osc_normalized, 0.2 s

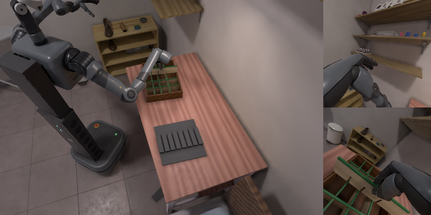R 532 -443 162, 4 2 -100, 82 57 4, 0, tips 16 39 123, 24 54 125, 6 54 124, -14 43 56. L 556 64 498, 40 -74 -54, -90 -21 -38, 96, tips 17 13 122, 29 -106 123, 6 -107 125, -18 -107 121. Base. Camera -440 -927 1187, 51 26 -82, 43 -90 -2

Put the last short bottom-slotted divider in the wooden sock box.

[0.098, 0.043, -0.039, 0.004, -0.001, 0.066, 1.00, 0.000, 0.000, 0.000, 0.000, 0.000, 0.000, 0.000, 0.000, 0.000, 0.000, 0.000, 0.000, 0.000, 0.000, 0.000, 0.000, 0.000, 0.000, -1.00, 0.000, 0.000, 0.000, 0.000, 0.000, 0.000, 0.000, 0.000, 0.000, 0.000, 0.000, 0.000, 0.000, 0.000, 0.000]
